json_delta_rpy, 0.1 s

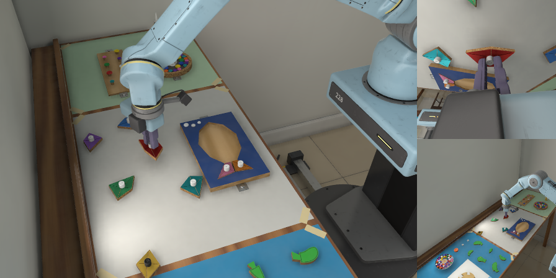R 670 -60 66, 0 1 -100, 47 -88 -1, 12. Base. Camera 774 637 690, -24 -71 -67, -94 33 -1

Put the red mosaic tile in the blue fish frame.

{"arm": {"position": {"x": -13.0, "y": 4.9, "z": 0.0}, "rotation": {"roll": -0.1, "pitch": -0.1, "yaw": -8.4}, "grip": 0.13}}
